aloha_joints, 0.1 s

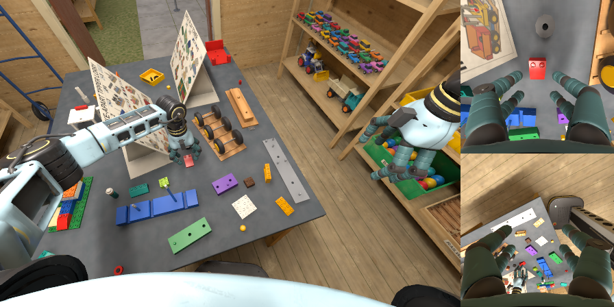R joints 113 81 -97 127 -75 97 50, 362 -289 1132, 0 8 -100, -100 5 0, 76, tips 18 -46 131, 19 46 131, -19 46 131, -19 -46 131. L joints 58 35 -75 75 -109 81 -28, 508 198 857, -8 -4 -100, 40 -92 0, 44, tips 19 30 131, 19 -30 131, -19 -30 131, -19 30 131. Torso joints 779. Base. Head 4 56. Camera 124 4 1467, 56 4 -83, 7 -100 0
[1.012, 0.616, -1.315, 1.315, -1.910, 1.419, -0.493, 0.40, 0.019, 0.030, 0.131, 0.019, -0.030, 0.131, -0.019, -0.030, 0.131, -0.019, 0.030, 0.131, 1.980, 1.422, -1.696, 2.220, -1.303, 1.697, 0.873, 0.68, 0.018, -0.046, 0.131, 0.019, 0.046, 0.131, -0.019, 0.046, 0.131, -0.019, -0.046, 0.131, 0.779, 0.000, 0.000, 0.000, 0.072, 0.978]

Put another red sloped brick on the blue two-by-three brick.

[0.985, 0.590, -1.328, 1.257, -1.926, 1.373, -0.517, 0.40, 0.019, 0.031, 0.131, 0.019, -0.031, 0.131, -0.019, -0.029, 0.131, -0.019, 0.030, 0.131, 1.980, 1.422, -1.696, 2.221, -1.303, 1.697, 0.873, 0.68, 0.018, -0.046, 0.131, 0.019, 0.046, 0.131, -0.019, 0.046, 0.131, -0.019, -0.046, 0.131, 0.779, 0.000, 0.000, 0.000, 0.072, 0.978]
